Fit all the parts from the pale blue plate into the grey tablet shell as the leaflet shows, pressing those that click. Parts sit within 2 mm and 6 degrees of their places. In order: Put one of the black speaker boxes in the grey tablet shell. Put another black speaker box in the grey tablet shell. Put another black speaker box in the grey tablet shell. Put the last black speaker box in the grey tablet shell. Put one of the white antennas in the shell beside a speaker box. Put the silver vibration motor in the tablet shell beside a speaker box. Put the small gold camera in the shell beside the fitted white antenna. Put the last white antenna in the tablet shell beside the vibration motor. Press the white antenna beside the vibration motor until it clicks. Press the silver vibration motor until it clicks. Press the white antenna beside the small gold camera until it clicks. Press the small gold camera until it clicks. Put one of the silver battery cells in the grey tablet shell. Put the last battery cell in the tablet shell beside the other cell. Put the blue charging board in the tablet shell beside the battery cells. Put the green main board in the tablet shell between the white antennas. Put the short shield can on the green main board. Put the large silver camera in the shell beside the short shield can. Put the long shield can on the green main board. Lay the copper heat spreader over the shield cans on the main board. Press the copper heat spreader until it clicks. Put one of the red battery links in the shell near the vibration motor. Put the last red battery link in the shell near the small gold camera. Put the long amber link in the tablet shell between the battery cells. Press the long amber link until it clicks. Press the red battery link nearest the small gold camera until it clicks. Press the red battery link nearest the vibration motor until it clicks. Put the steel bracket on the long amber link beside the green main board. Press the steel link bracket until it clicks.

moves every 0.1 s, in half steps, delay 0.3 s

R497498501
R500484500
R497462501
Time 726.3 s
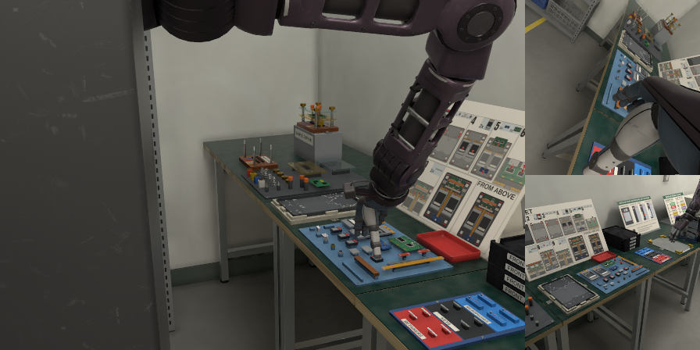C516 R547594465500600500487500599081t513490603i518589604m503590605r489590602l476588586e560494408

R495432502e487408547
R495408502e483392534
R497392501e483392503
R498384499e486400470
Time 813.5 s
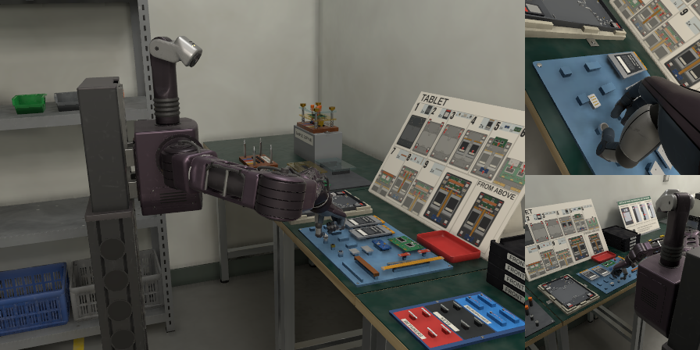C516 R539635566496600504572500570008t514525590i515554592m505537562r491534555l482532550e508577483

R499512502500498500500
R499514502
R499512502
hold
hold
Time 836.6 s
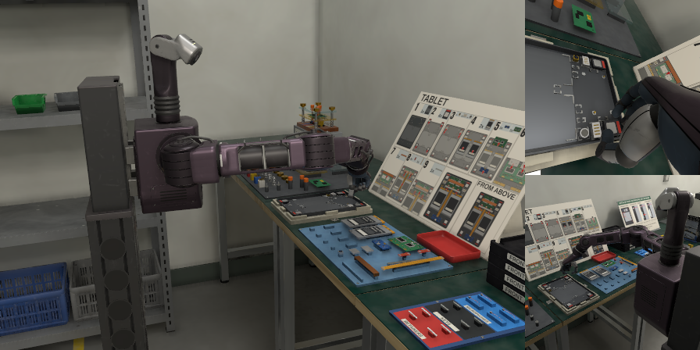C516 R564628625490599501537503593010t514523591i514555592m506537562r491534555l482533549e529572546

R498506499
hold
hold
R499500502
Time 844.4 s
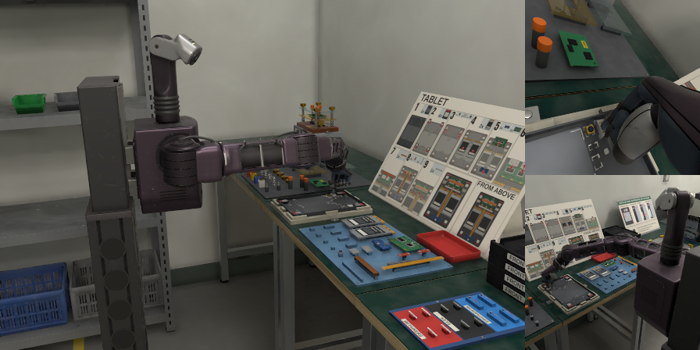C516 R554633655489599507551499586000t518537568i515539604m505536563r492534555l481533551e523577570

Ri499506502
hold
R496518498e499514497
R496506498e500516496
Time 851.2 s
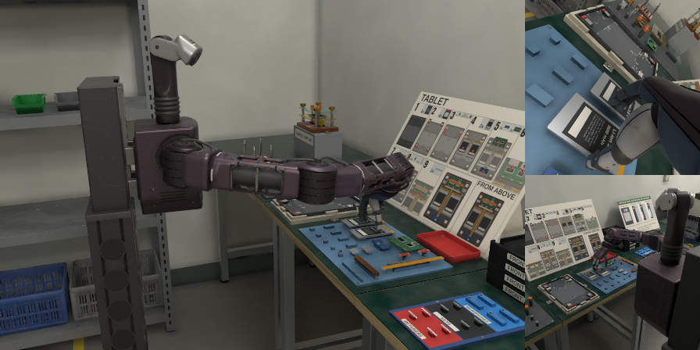C516 R570630578500600500468500595067t512499604i520579606m505579605r492534555l482533550e527582519

hold
R497504501
R498512499500498500500
R498516499
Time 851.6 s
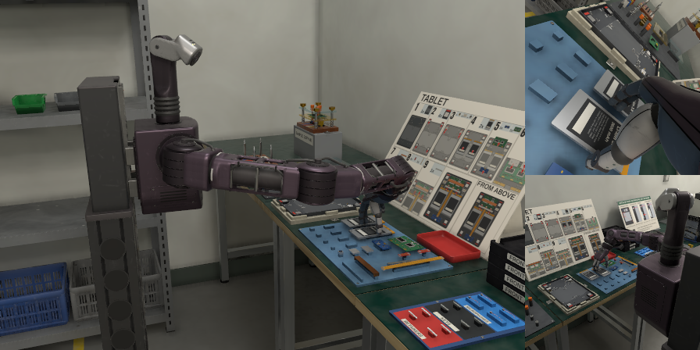C516 R570632578500600500467500594067t512499604i520579606m505579605r492534555l482533550e527582519

R499514502
R497508501
hold
R497500501
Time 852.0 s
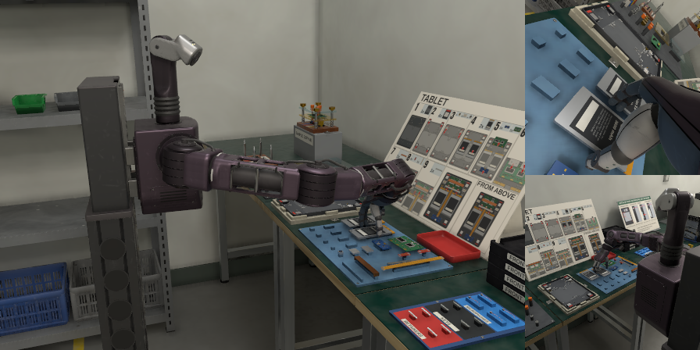C516 R570634577500600500467500594067t512499604i520579606m505579605r492534555l482533550e527584519

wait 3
Rt500505500i500496500m500495500
hold
Rt500505500i500496500m500495500
Rt500505500i500496500m500495500
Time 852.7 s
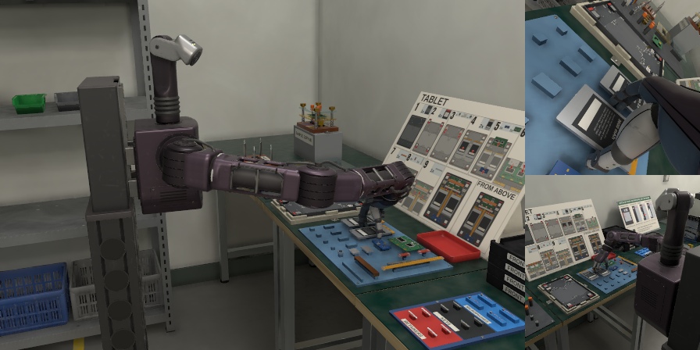C516 R570636577500600500466500594067t512499604i520579606m505579605r492534555l482533550e527584519

Rt500505500i500496500m500495500
Rt500501500i500496500m500499500
Rt500504500i500499500m500499500
Rt500509500i500498500m500497500r500500498l500500498
R497496501t501511500m500496500l501500498
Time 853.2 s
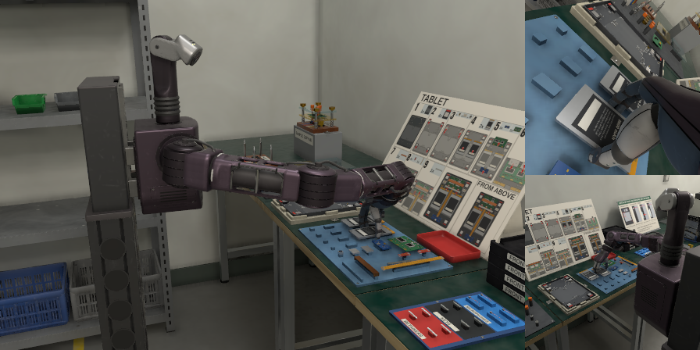C516 R570636577500600500466500594056t513505604i520573606m505573605r492534555l482533550e527584519

R497488501i500496500m500495499r500500497
R498478504m500494499l501501498
R493466514t500509500i499495500r500500498
R483460529r500500498l500500498
R467470555e503482508
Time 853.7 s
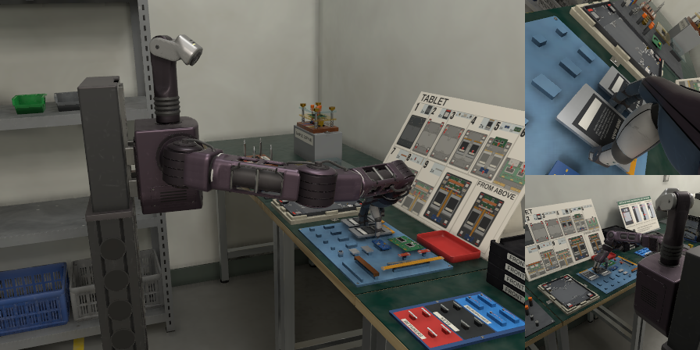C516 R570634577500600500466500594054t513506605i520573605m505573605r492534553l482533548e527584519

R454486580i500496500r500500498l500500498e505484521
R446496596
R445498602r500500498l500501498
R444498600
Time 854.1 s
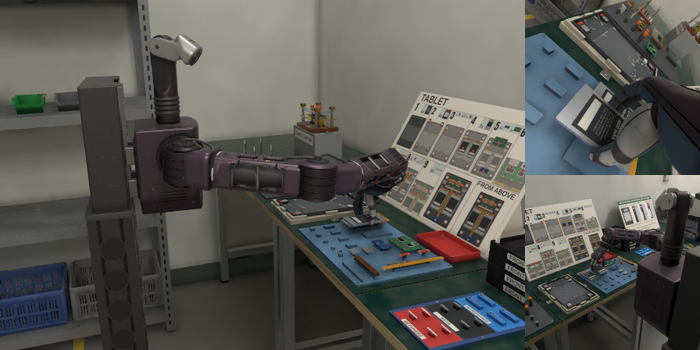C516 R566628585500600500467500594054t513506605i519573605m505573605r492534551l482533546e528581520

R444500601
R444500601r500501499l500501499e506492564
R444498601
R444496600501502498500
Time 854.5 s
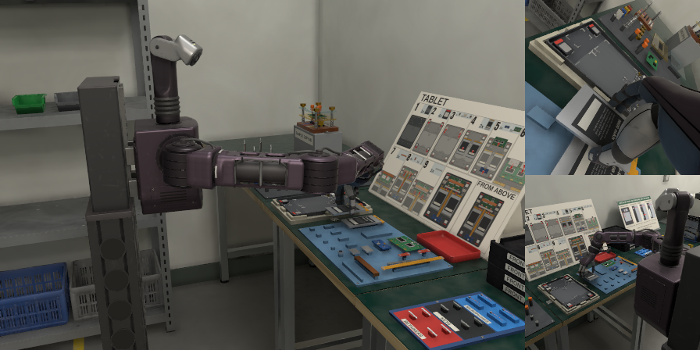C516 R557628603500600499466501594054t513506605i520573605m505573605r492534549l482534544e529580528

R443498599
R447500594r499501499e492494577
R454502585e489494571
R467510560
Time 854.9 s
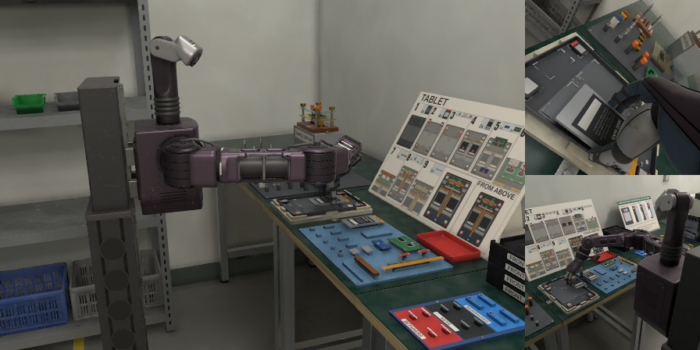C516 R544628625500600499467501594054t513506605i520573605m505573605r492534548l482535543e530578542

R480518535
R491512513
R495506504
hold
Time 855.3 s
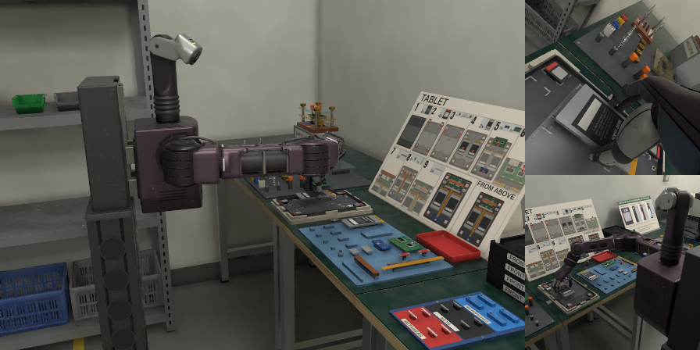C516 R536630640500600499467501594054t513506605i520573605m505573605r491535547l482535543e528578556

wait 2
R497502501
R496506500500498500500
R496510500
R497510501
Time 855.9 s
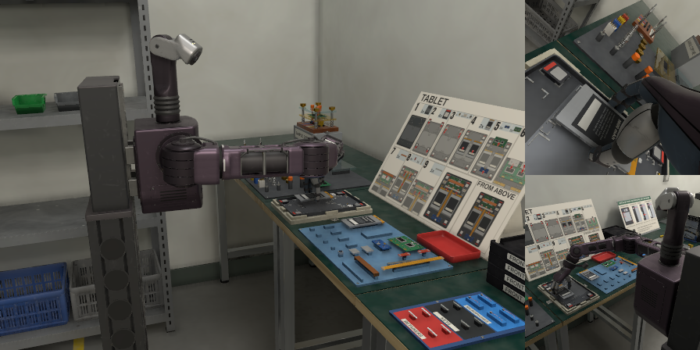C516 R536631641500600500467500594054t513506605i520573605m505573605r491535547l482535543e527579557

R500508500
R498506499498500499500
R498504499
hold
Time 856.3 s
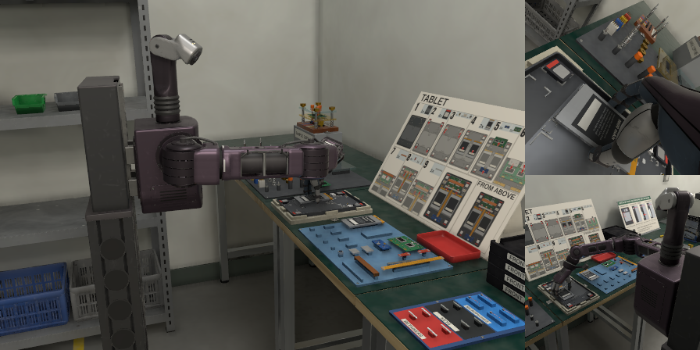C516 R535633641500600500466500594054t513506605i520573605m505573605r491535547l482535543e527581557

hold
Rt500505500i500498500m500498500
Rt500501500i500500501m499500500
Rt500498500i500502500m500502500
Ri500502500m500502500
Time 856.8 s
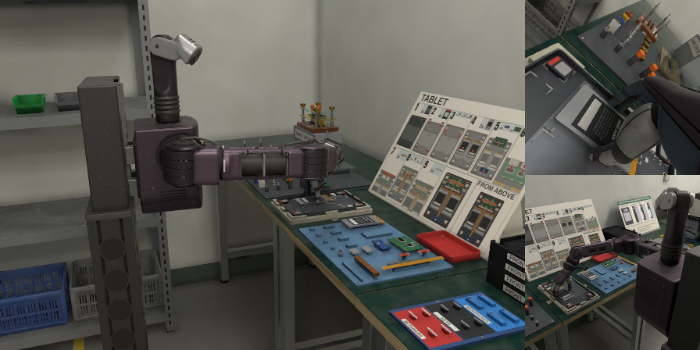C516 R536634641500600499466501594054t513506605i520573605m505573605r491535547l482535543e527581558

R497498501504500502500
R498496499512500504500
R499494497517500506500m500502500
R499492497519500507500m500501500
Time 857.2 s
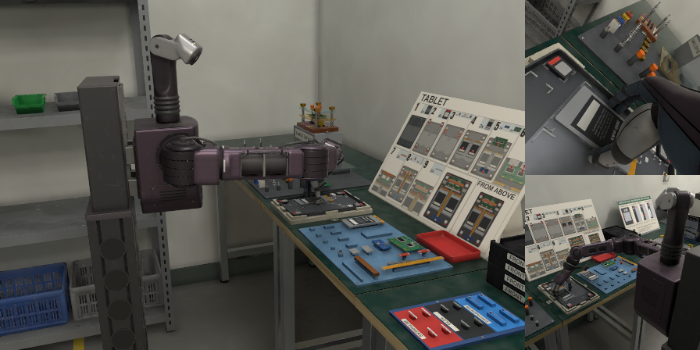C516 R536634641500600499466501594058t513504605i520575606m505573605r491535547l482535543e527581557

R497494501515500506500r500498502l500500502
R497496505r500499505l500499503
R495498511504500502500
R493498514
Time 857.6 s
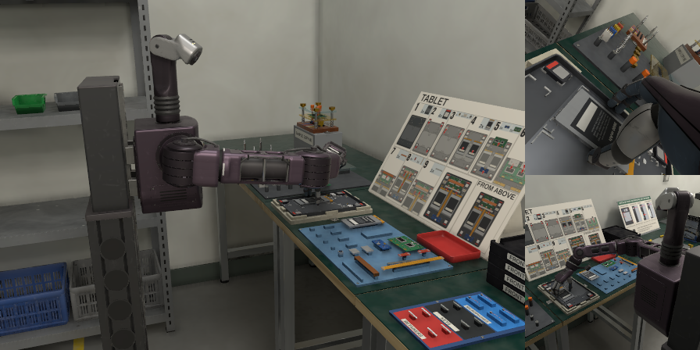C516 R535633641496600509467490594059t513504605i520575606m505575605r491535547l482535543e528584553

R495496511r500500502l500500501
R496492507l500500501
R499482502l500500501
R500470496r500500501l500500501
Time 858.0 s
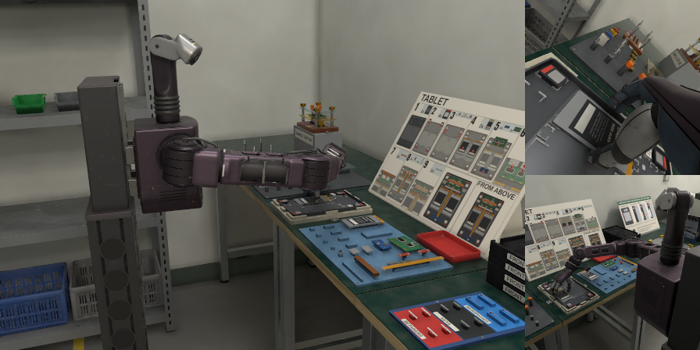C516 R535632643494599513467486593059t513504605i520575606m505575605r491534552l481534546e527586553

R515470476498500499500r500500502l500500501e506476479
R534482448495500497500
R552494425493500496500l501500501
R560498414493500496500
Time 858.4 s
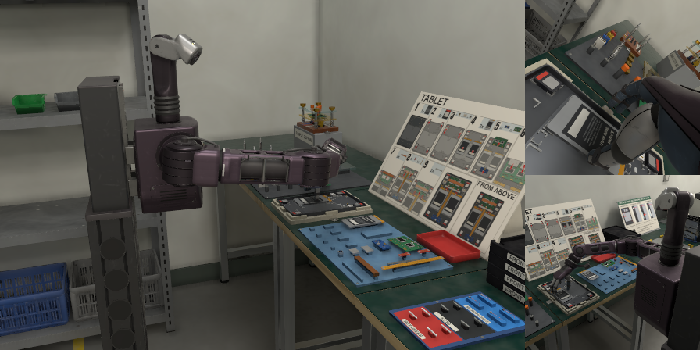C516 R535629643495599513467486593059t513504605i520575606m505575605r491534553l481534547e528584553

R562500410492500498500
R564500407492500498500r500500501l500500501e503490450
R564500407490500497500
R563498408491502495500
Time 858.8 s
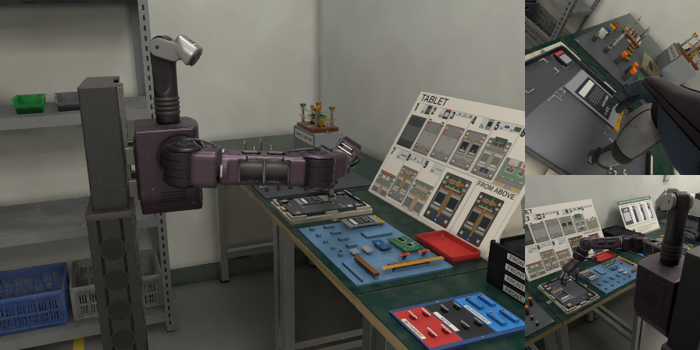C516 R546627627497600509467490594059t513504605i520575606m505575605r491534555l482534548e529582544

R558500413492502498500l500499501
R554504420492500498500
R544512437
R525526464495500497500
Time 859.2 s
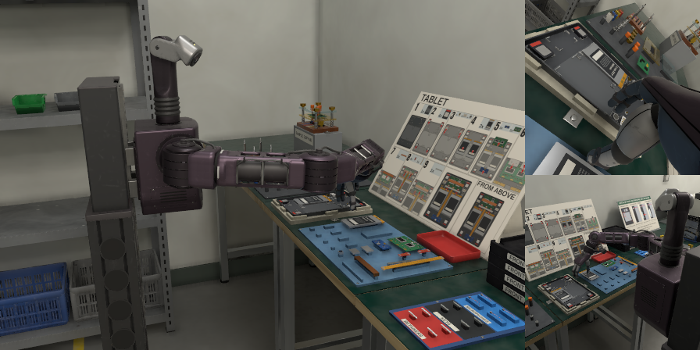C516 R559627608499600504467496594059t513504605i520575606m505575605r491534556l482534549e530581534

R510528485l501500500
hold
hold
hold
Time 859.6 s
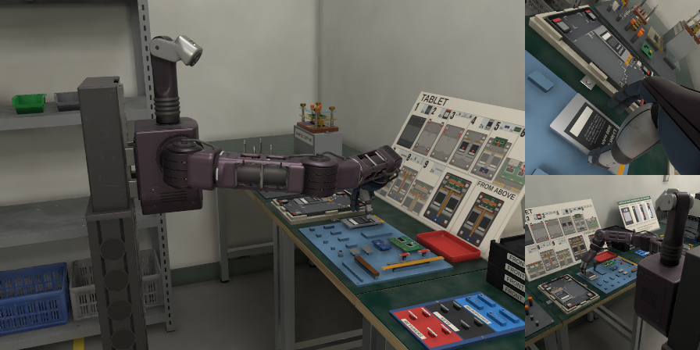C516 R567631597500600500467500594059t513504605i520575606m505575605r491534556l482533550e529582531

hold
R498506504t500496500i500504500m500504500
R498512504500502500500
R498516504
R496514503e501500503
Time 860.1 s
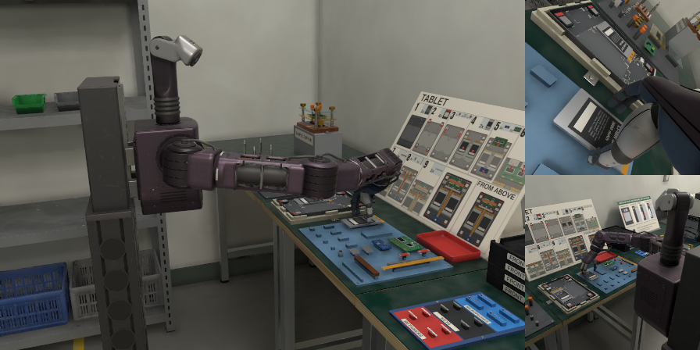C516 R567632596500600500467500594059t513504605i520575606m505575605r491534556l482533550e529583531

R496510503
hold
hold
hold
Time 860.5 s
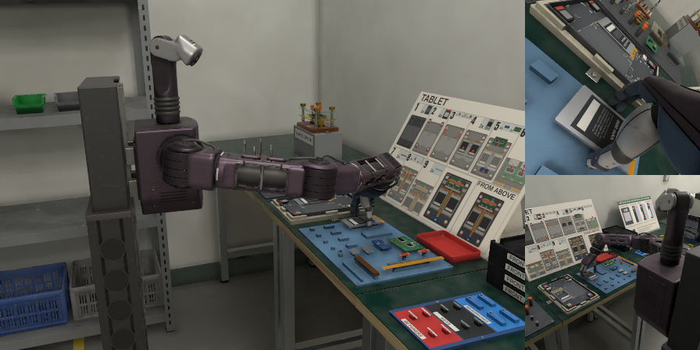C516 R567635597500600500468500595067t513500605i520579606m505579605r491534556l482533550e529585532

Rt500504500i500497500m500495500
hold
Rt500504500i500497500m500495500
Rt500504500i500497500m500495500
Rt500504500i500497500m500495500
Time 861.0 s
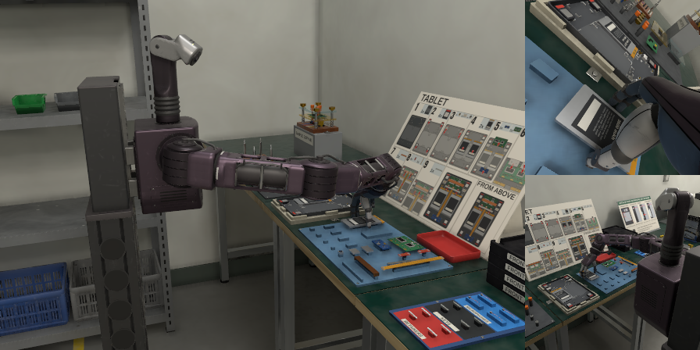C516 R567635597500600500468500595065t513500605i520578606m505578605r491534556l482533550e529584532

Rt500501500i500497500m501500500
Rt500499500i500497500m500501500
Ri500496500
Rt500502500i500501500m500499500
Rt500508500i500499500m500496500r500500498l500500499
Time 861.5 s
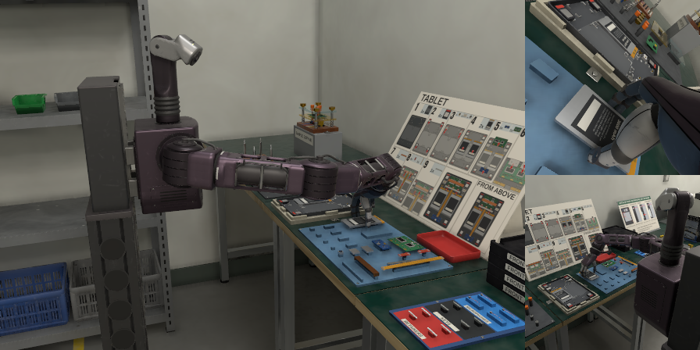C516 R567635597500600500468500595057t513504605i520573606m506573605r491534556l482533550e529584532

R497496501t500511500i500498500m500495500l500500498
R497488501i500496500r500500497
R496478503i499495500m500494499l501500498
R489466512r500500498l501500498
R476460526r500500498
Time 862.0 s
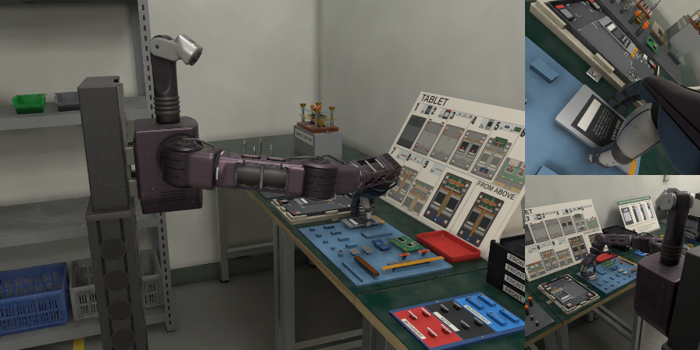C516 R567635597500600500468500595055t513506605i520573606m505573605r491534555l482533549e529584532

R454470551i500496500r500500498l500500498
R435488570
R423498584r500500498l500500498e503492529
R420500585e501490532
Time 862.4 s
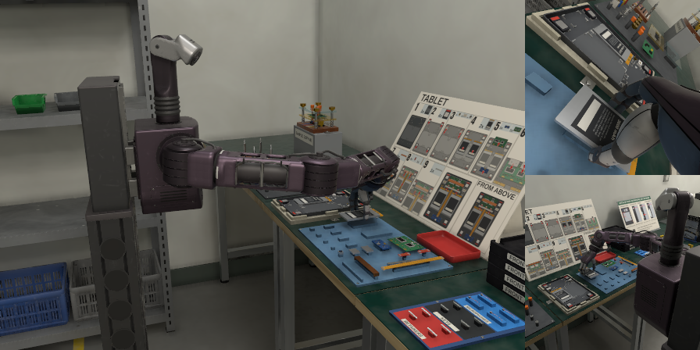C516 R565630599500600500468500595054t513506605i519572606m505572605r491534552l483533546e529581531

R425498581502498501500t501509500r500501498l500501498e501492538
R432500571e501494538
R451510551
R471518530r500501499l500501499
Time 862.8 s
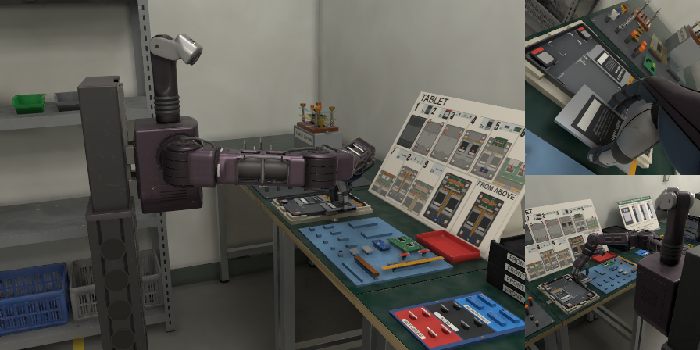C516 R553628612500600499468501595054t513506605i520572606m505572605r492533550l482533545e530579536

R486512513
hold
R497500501
Rt500509500r500501499
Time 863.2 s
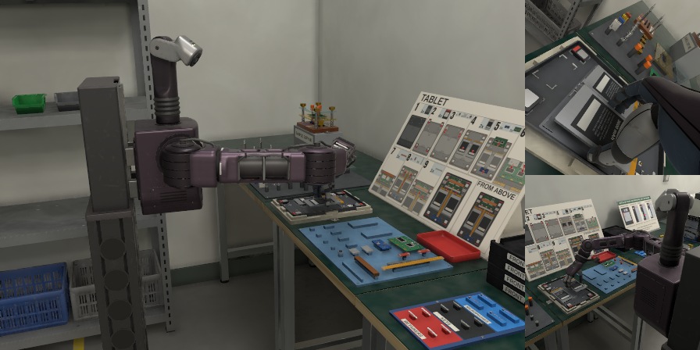C516 R542630625500600500467500595054t513506605i520572606m505572605r492534548l482534543e530579542

hold
R499502502
R497508501498498499500
R497512501
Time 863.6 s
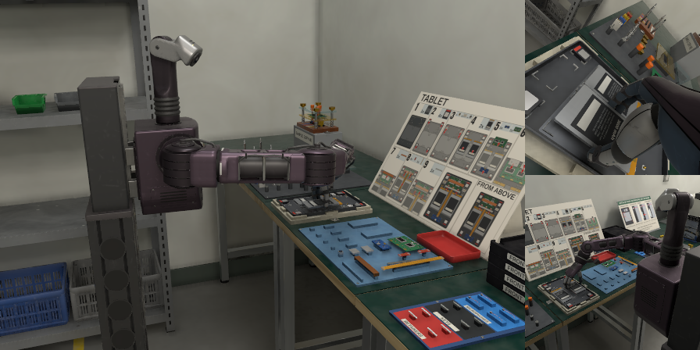C516 R541631626499600500467500594054t513505605i520572606m505572605r492535548l482535542e530580543

R497512501497498501500
R499508502
hold
R497500501
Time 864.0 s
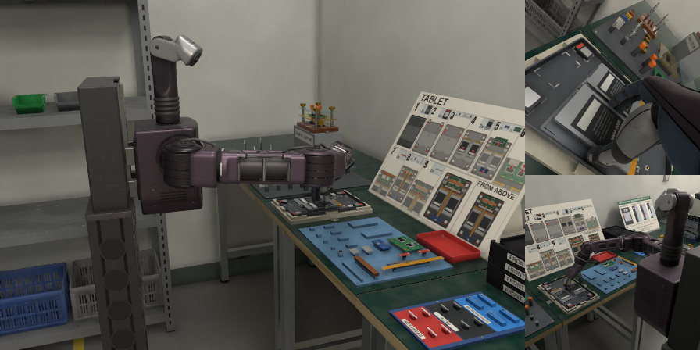C516 R541633626500600499466500594054t513505605i520572606m505572605r492536547l482535542e529581543

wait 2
Rt499507500i500497500m500496500
Rt500502500i500499500m500499500
Rt500499500i500501500m500501500
R496498503495500497500t500498500i500502500m500502500
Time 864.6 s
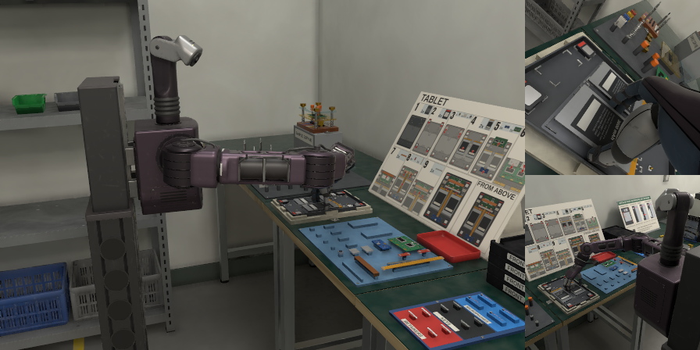C516 R541634626499600499466501594054t513505605i520572606m505572605r492536547l482535542e529582544

R497494505487500495500
R497492505481500493500m500502500
R497492505481500493500t500501500r500500501l500499502
R498494499487500495500t500501500i500501500r500499503
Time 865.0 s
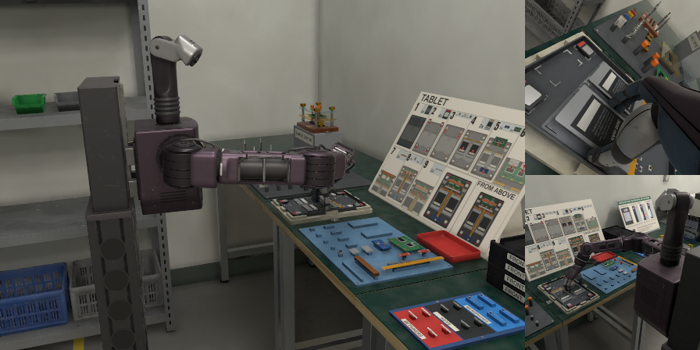C516 R541634626499600499466501594057t513504605i520573606m505573605r492536547l482535542e529581544

R500496496493500496500t500500499r500497504l501498505
R500498491t500499500r500499505l500499503
R501498489t500499500
R500498491r500501503l500500501
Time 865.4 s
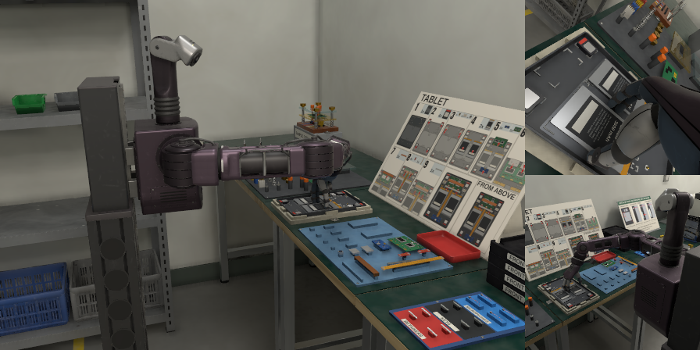C516 R541632626504599486466514593059t513504605i520574606m505575605r492536548l481534544e529577549

R501494494r500500502l501500501
R498488499502500501500l501500501
R497484501505500503500l500500501
R497486501512500504500l500500501
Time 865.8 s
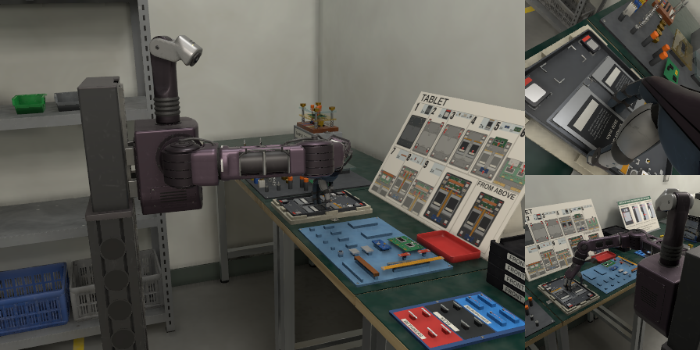C516 R542632624504599485467515593060t513503604i520575606m505575605r492534553l481533547e529576548

R498490499518500505500r500500501l500500501
R499494497518500505500l500500501
R499496497516500504500l500500501
hold
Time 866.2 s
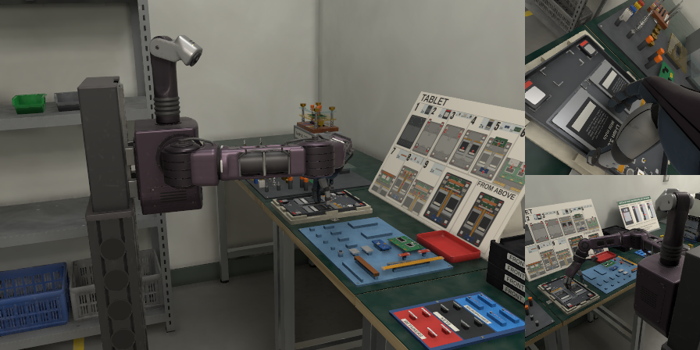C516 R542630624503599488466512593060t513503604i520575606m505575605r492534554l482533548e529576545

hold
hold
R499498502
hold
